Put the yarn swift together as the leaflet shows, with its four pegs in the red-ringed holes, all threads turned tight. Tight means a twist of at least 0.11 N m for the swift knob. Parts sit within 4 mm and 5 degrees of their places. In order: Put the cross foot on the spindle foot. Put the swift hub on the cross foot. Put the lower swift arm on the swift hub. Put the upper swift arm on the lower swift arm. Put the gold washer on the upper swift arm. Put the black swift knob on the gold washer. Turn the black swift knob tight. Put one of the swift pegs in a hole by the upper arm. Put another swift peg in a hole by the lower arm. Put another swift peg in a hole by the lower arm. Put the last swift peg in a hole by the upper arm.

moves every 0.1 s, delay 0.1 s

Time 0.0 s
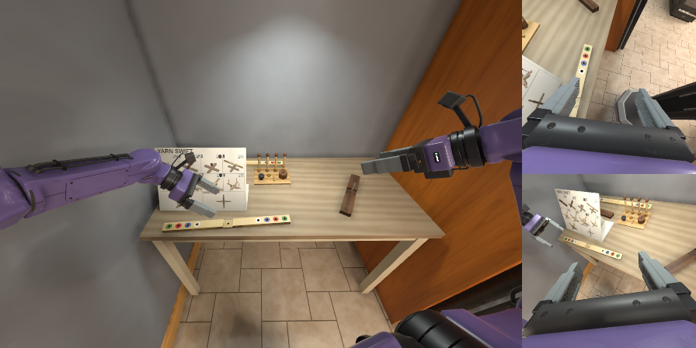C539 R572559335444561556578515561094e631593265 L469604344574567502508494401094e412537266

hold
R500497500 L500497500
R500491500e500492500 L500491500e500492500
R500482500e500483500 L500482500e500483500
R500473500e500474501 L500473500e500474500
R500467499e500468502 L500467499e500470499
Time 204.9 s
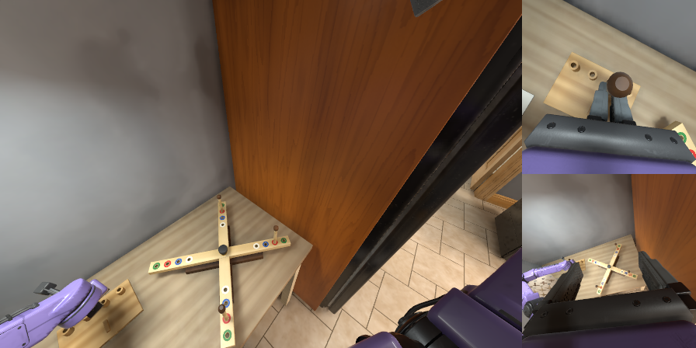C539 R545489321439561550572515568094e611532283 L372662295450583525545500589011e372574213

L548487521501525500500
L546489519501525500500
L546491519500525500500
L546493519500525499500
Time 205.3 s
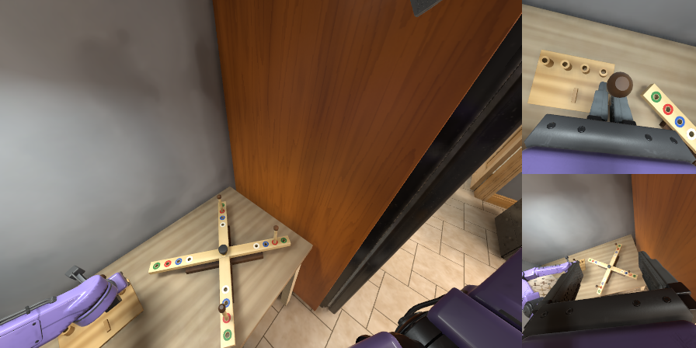C539 R545489321439561550572515568094e611532284 L388658302459583538568500573011e372572218

L547494520500525499500
L547496519500526499500
L546497519500525500500
L544497518500524500500
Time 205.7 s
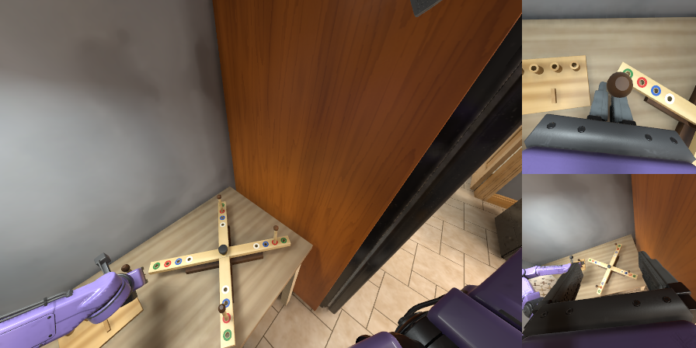C539 R545489321439561550572515568094e611532284 L403656308472583548586500551011e373570224

L538497516500520500500
L531498512500516499500
L519499507500510499500
hold
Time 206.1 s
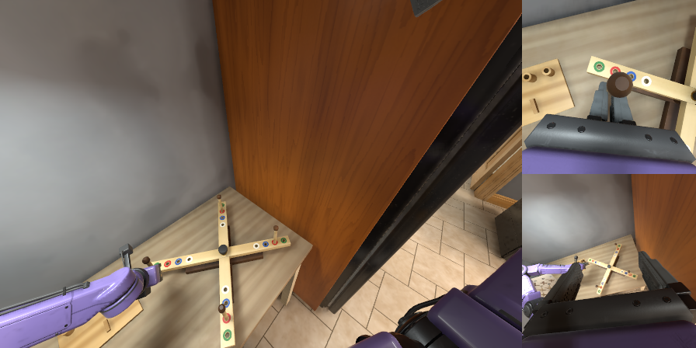C539 R545489321439561550572515568094e611532284 L416655313483583553595500531011e374568231

hold
hold
L500500500
hold
L499501506
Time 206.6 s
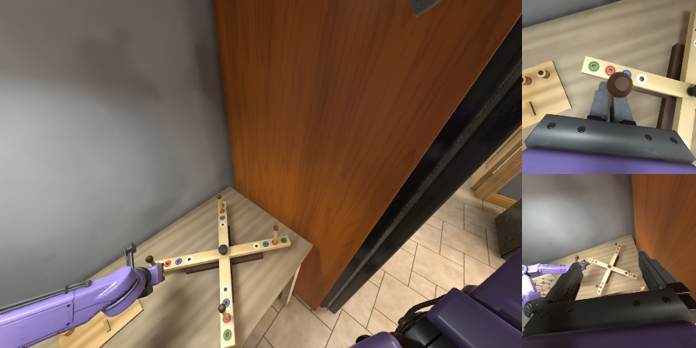C539 R545489321439561550572515568094e611532284 L417655314485583553596500528011e375568232

L496502517
L493504526
L492506531
L493507528501501500500
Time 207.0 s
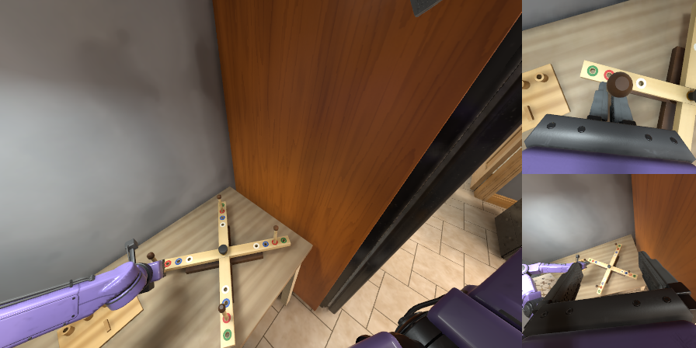C539 R545489321439561550572515568094e611533284 L416656318484583553596500528011e376567236

L495508521
L496508513
L498509506
L499510502
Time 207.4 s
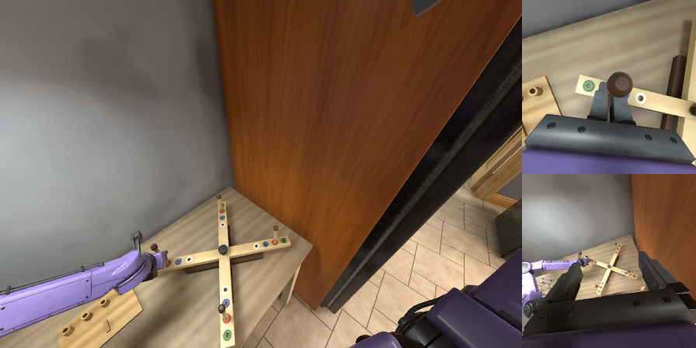C539 R545489321439561550572515568094e611532284 L414659326485583554596500528011e377568241

L500510501
L500510500
L500509500
L500508500
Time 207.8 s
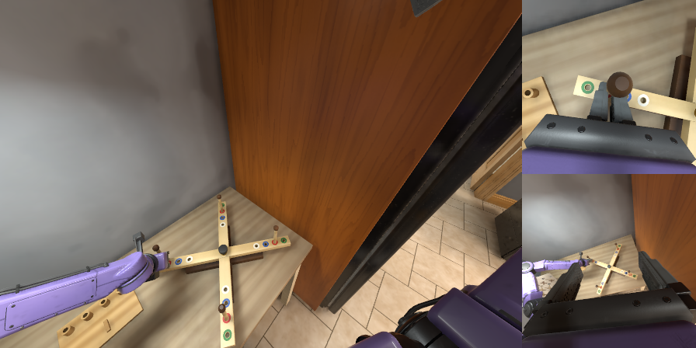C539 R545489321439561550572515568094e611532284 L414662327485583554596500528011e378570243

L500508499
L500506500
hold
L500501500
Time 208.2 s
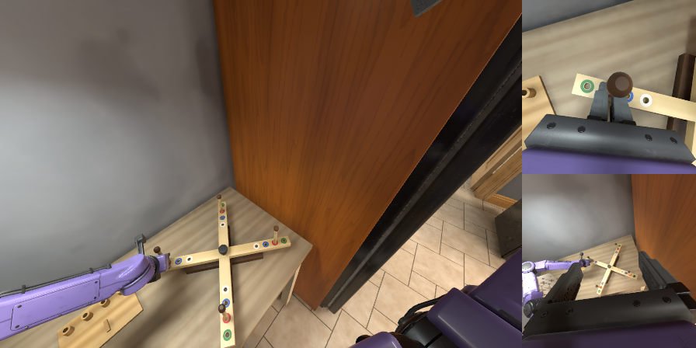C539 R545489321439561550572515568094e611532284 L414665327485583554596500528011e378571243

hold
hold
hold
hold
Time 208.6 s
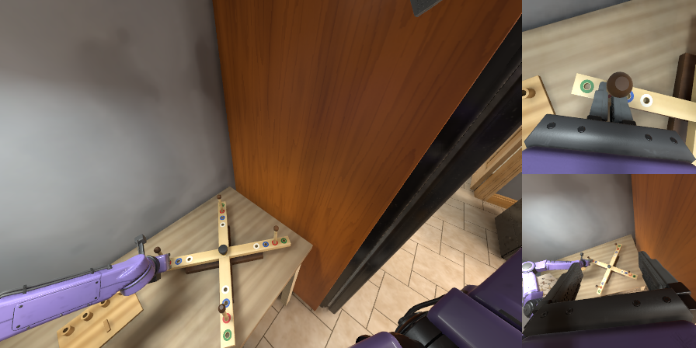C539 R545489321439561550572515568094e611532284 L414665327485583554596500527011e378571243

L500500500500500500521
hold
hold
hold
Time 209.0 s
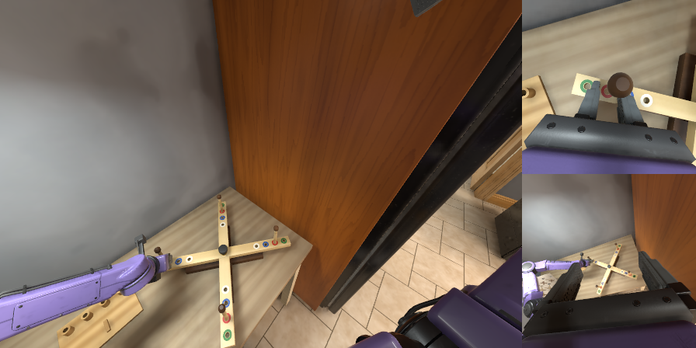C539 R545489321439561550572515568094e611532284 L414665327485583554596500528032e378571243

L501499498
L503493489
L506484478
L508471470
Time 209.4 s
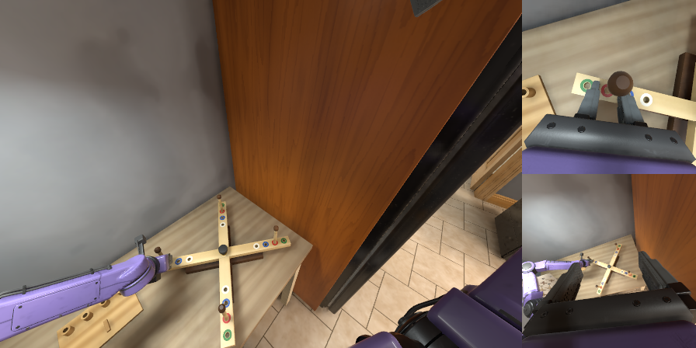C539 R545489321439561550572515568094e611532284 L414664326485583554596500527032e378571243

L509460467
L509449470
L508442476
L505439484
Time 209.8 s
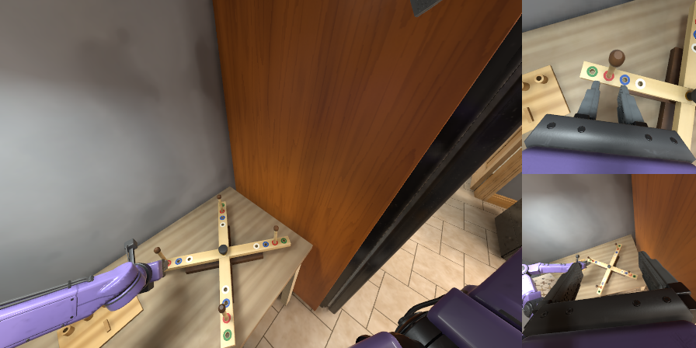C539 R545489321439561550572515568094e611533284 L417653316485583554596499528032e375567232

L503440491
L501448496499500500500
L501458499
L500473500
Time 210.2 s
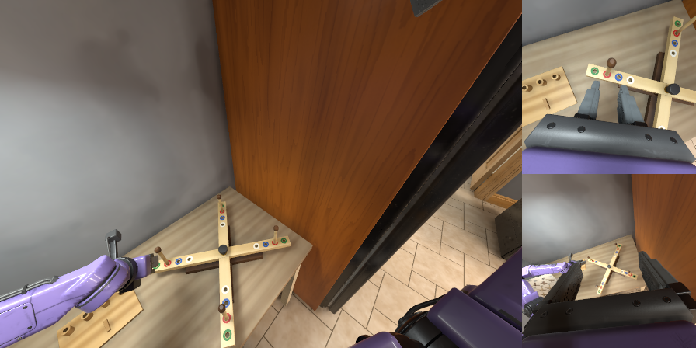C539 R545489321439561550572515568094e611533284 L418634312485583554596499528032e374562222

hold
hold
hold
hold
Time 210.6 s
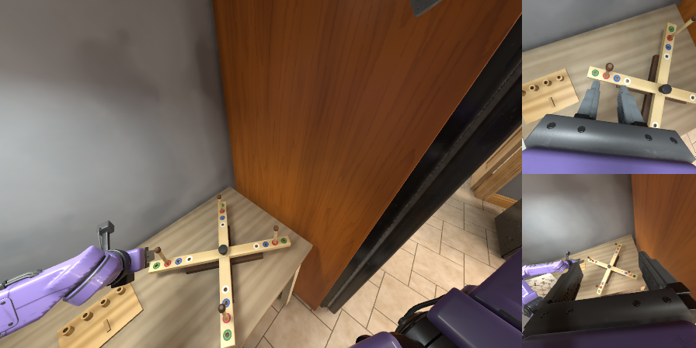C539 R545489321439561550572515568094e611533284 L418627312485583554596500528032e374560220

hold
hold
hold
hold
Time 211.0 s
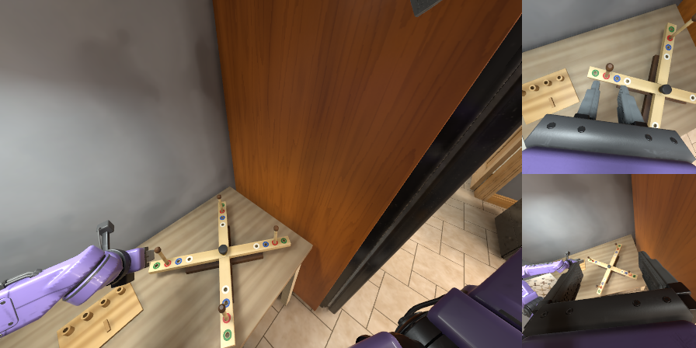C539 R545489321439561550572515568094e611532284 L418627312485583554596500528032e374560220

hold
hold
hold
hold
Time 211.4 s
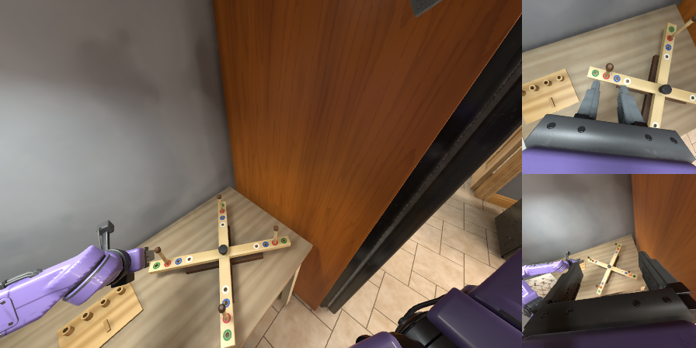C539 R545489321439561550572515568094e611532284 L418627312485583554596500528032e374560220

done
